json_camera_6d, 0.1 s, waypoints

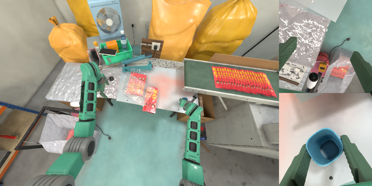R 378 66 787, 22 -17 96, 94 31 -16, 54. L -254 -22 718, 4 41 91, 2 91 -41, 104. Base. Camera 761, 0 -44 -90
{"right": {"position": [0.378, 0.066, 0.787], "rotation": [0.271, -0.934, -0.231, 0.938, 0.310, -0.156], "gripper": 0.054}, "left": {"position": [-0.254, -0.022, 0.718], "rotation": [0.999, -0.028, -0.027, 0.015, 0.913, -0.407], "gripper": 0.104}, "base": [0.000, 0.000, 0.000]}

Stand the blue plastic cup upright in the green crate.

{"right": {"position": [0.378, 0.060, 0.775], "rotation": [0.271, -0.934, -0.232, 0.938, 0.310, -0.156], "gripper": 0.045}, "left": {"position": [-0.254, -0.022, 0.718], "rotation": [0.999, -0.028, -0.027, 0.015, 0.913, -0.407], "gripper": 0.104}, "base": [0.000, 0.000, 0.000]}
